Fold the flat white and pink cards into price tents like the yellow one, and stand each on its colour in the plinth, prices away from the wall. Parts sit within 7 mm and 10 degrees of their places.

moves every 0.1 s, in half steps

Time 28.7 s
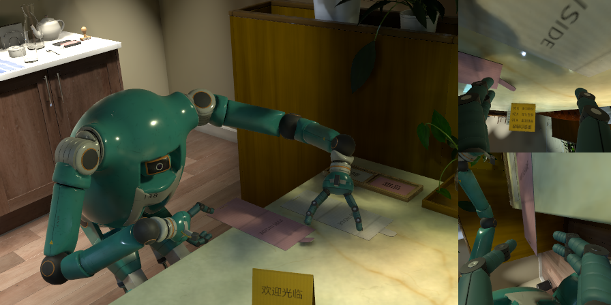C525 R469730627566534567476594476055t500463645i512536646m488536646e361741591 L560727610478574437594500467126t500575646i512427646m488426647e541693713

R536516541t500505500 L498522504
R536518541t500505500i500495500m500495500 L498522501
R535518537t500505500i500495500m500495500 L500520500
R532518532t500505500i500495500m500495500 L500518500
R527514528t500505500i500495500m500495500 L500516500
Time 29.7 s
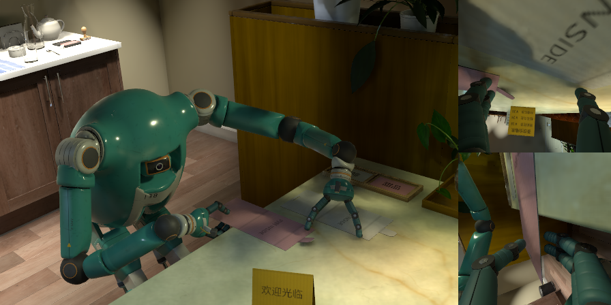C525 R480734639566532569476595480026t500478645i512522646m488522646e373746597 L560732610476574437594502467126t500575646i512425646m488426647e541695713

R502472496524502501500t500505500i500496500m500496500 Li500503502
R504464495531502504500t500505500i500496500m500496500
R506456494538504507500t500505500i500496500m500495500
R507450493542506507500t500505500i500496500 Li500504501
R510448489544508510500t500505500i500496500m500495500
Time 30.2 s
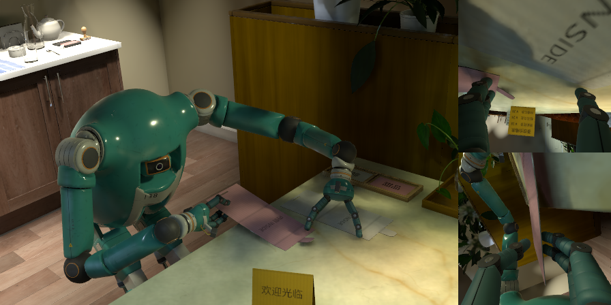C525 R481722638567511573470595513013t500486645i512516646m488516647e374747601 L560732610476574437594502467126t500575646i512425646m488426647e541695713

R515444486545508514500t500505500i500496500m500495500e518506517
R520438483543506523500t500505500i500495500m500495500e532500501
R526434477543504530500t500505500i500495500m500495500 Li500504502
R530436472540504534500t500505500i500495500m500495500
R532438468539504535500t500504500i500495500m500495500
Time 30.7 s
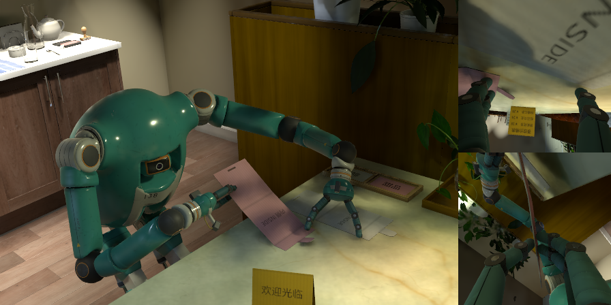C525 R488705632569501572449572548000t500493646i512510647m488511647e384746598 L560732610476574437594502467126t500575646i512425646m488426647e540695713

R536442463539502535500i500495500m500499500 Li500505502
R538448462540502536500t500499500i500495500
R539454461538502538500t500504498i500498499m500496498
R542460457538502538500t500508496i500497498m500492497
R543466456538502538500t500512494i500495497m500490496 Li500505502
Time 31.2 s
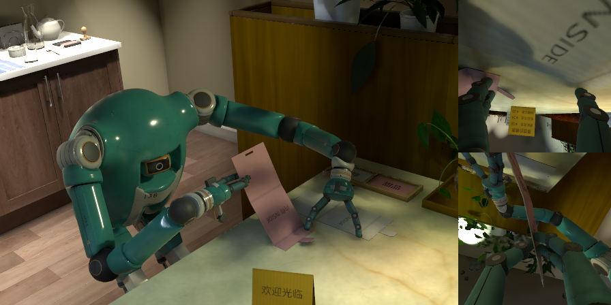C525 R498692621570500571432529567000t500494645i512507647m488510647e397738588 L560732610476574437594502467126t500575646i512425646m488426647e540695713

R543472456538500538500i500494497m500490496e545472478
R544478453538500538500m500490496
R544484453538502538500
R542490454537502536500 Li500506502
R540496455537500536500
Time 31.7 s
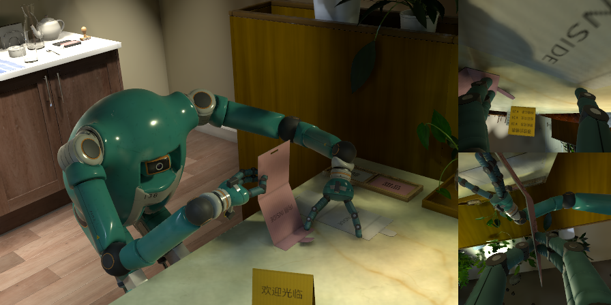C525 R511686610570500571430479568000t500494645i512507646m488510647e408730582 L560732610476574437594502467126t500575646i512425646m488426647e540695713

R540500458537500536500
R540506458537502536500
R536510460540502536500 Li500507503
R535514461540504536500 Li500508503
R532520461540504536500
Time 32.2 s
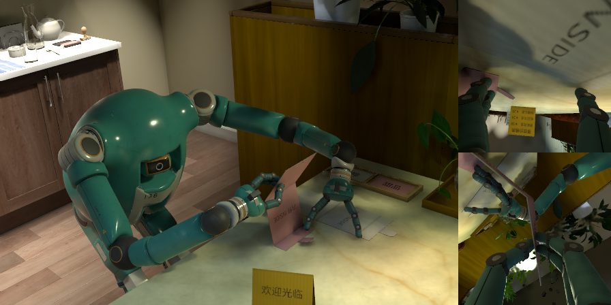C525 R521688599571499571446435553000t500494645i512508646m488510647e416723579 L560732610476574437594502467126t500575646i512424646m488426647e540695713

R530522462540504534500e518490503
R528526466541506535500e515494505 Li500509503
R524528471540506536500e510494501
R522532472539506535500
R520532475539506535500 Li500509503
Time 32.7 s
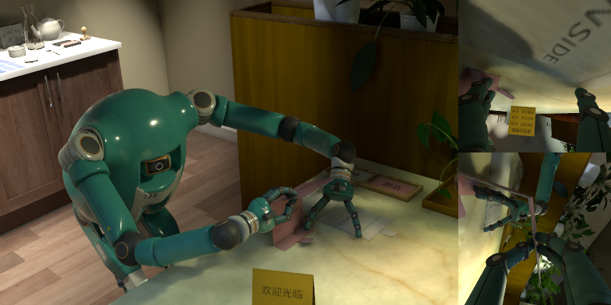C525 R529694592574497567475406524000t500494645i512508646m488509647e420720580 L560732610476574437594502467126t500575646i512425646m488426647e540695713

R517534478537506536500
R514536481537506536500
R509536485538508538500
R506538487538508538500
R505538490536508539500
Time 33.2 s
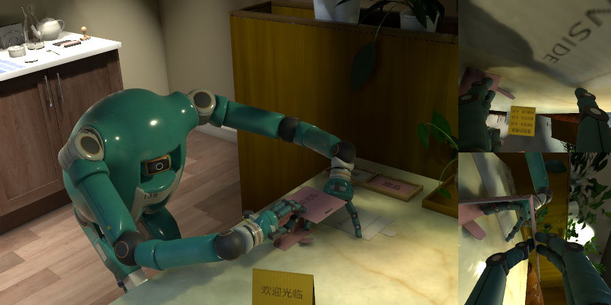C525 R533703588578501563510401489000t500494645i512508646m488509647e420719579 L560732610476574437594502467126t500575646i512426646m488426647e540695713

R503536493536508539500 Li500509504
R500536496536506539500i500493497e489506498
R496536498535506540500e491504496
R494534502535506540500e489502493 L501514502
R492530503534506538500e487500491
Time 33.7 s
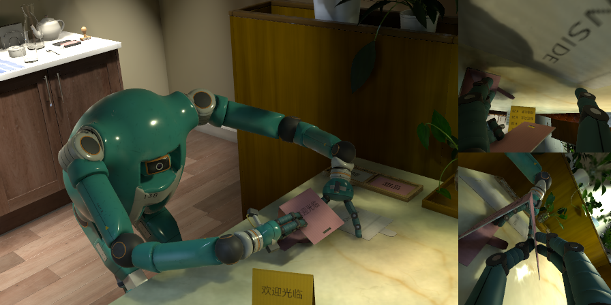C525 R533711588579510560543421457000t500494645i512508646m488509647e417720578 L560732610476574437594502467126t500575646i512426647m488426647e540695713

R492526505530504536500e487500491 Li500509503
R492522505524504530500
R492518505519502523500
R492512503513502518500 Li500508502
R496508500506500510500
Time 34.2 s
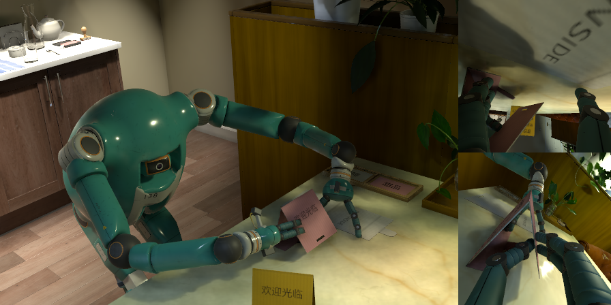C525 R531715589577517561558442443000t500494645i512508646m488509647e415719576 L559732610476574437594503467126t500575646i512426647m488426647e540695713

hold
hold
R496508500506500506500
R493510504510500512500e492494491
R493510504511500514500e483468466
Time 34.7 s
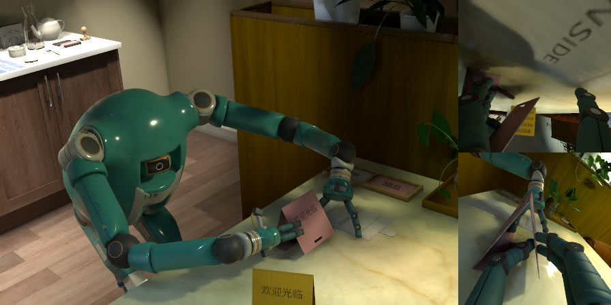C525 R530716590576518563562449440000t500494645i512508646m488509647e415718575 L559732610476574437594502467126t500575646i512426646m488426647e540695713

R494508502510500512500e480452453
R494510502512500511500e484454460
R494510502510500512500e488462470
R494508502508500509500e492472479
R494506502506500506500e493480485 Li500509503
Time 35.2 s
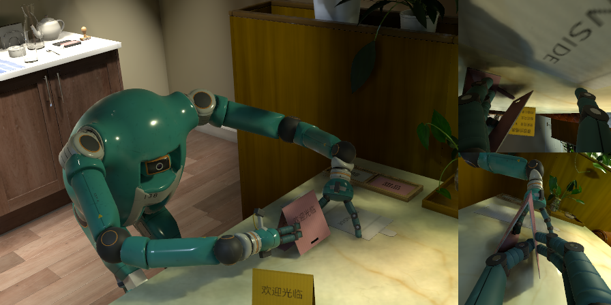C525 R529718591574519564566462435000t500494645i512507646m488509647e412708566 L559732610476574437594502467126t500575646i512426646m488426647e540695713

R496506500503500505500
hold
hold
R496506498502500503500
R496506498503500505500e497486492
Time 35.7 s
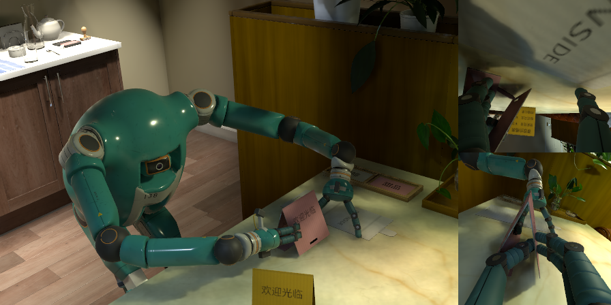C525 R529718591574520565567466434000t500494645i512507646m488509647e412706565 L559732610476574437594502467126t500575646i512426646m488426647e540695713

R496506500504500507500e497478488
R494506502507500507500e496476486 Li500509504
R494506502507500507500
R494506502504500507500e496484490
R492506503504500507500e496482490
